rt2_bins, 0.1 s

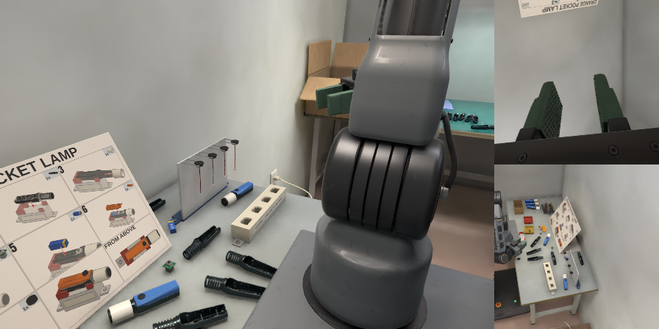R 182 -237 355, 75 64 -15, -65 76 -1, 38. Base. Camera 47 375 490, 41 -82 -40, -90 -44 0

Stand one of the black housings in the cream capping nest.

0 132 131 122 121 128 140 152 128 128 128
